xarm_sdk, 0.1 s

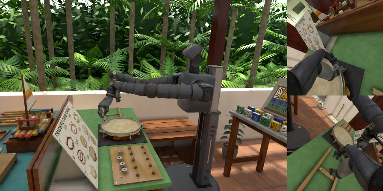R 596 -226 128, 0 0 -100, -20 98 0, 38, tips 15 20 124, 24 73 125, 6 73 125, -10 40 66, -22 39 59. L 701 34 93, 1 0 -100, -60 -80 0, 16, tips 15 -31 124, 23 -61 125, 7 -64 125, -10 -43 56, -22 -42 51. Base. Camera 652 1300 581, -17 -95 -26, -99 17 4
right.set_servo_cartesian([596.4, -225.6, 128.3, -179.9, 0.0, -168.3])
right.set_gripper_position(339)
right.move_thumb(15.2, 20.1, 124.3)
right.move_index(23.6, 73.4, 125.2)
right.move_middle(6.1, 73.4, 125.1)
right.move_ring(-10.3, 40.0, 66.3)
right.move_little(-21.6, 39.3, 59.4)
left.set_servo_cartesian([701.1, 33.6, 92.8, -179.9, -0.3, -36.7])
left.set_gripper_position(144)
left.move_thumb(14.9, -31.4, 123.9)
left.move_index(23.1, -61.1, 125.3)
left.move_middle(6.5, -64.1, 124.8)
left.move_ring(-9.9, -42.7, 56.1)
left.move_little(-21.9, -42.0, 50.9)
base.move(0.0, 0.0, 0.0)

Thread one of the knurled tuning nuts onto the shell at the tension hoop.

right.set_servo_cartesian([596.4, -225.6, 128.2, -179.9, 0.0, -168.3])
right.set_gripper_position(338)
right.move_thumb(15.3, 19.8, 124.4)
right.move_index(23.7, 72.8, 125.5)
right.move_middle(6.1, 73.7, 125.3)
right.move_ring(-10.3, 40.1, 66.5)
right.move_little(-21.4, 39.3, 59.3)
left.set_servo_cartesian([701.4, 34.5, 89.6, -179.9, -0.3, -36.7])
left.set_gripper_position(12)
left.move_thumb(15.4, -40.3, 121.7)
left.move_index(22.4, -57.3, 124.2)
left.move_middle(6.4, -58.2, 122.7)
left.move_ring(-10.0, -43.0, 56.1)
left.move_little(-21.6, -42.0, 50.8)
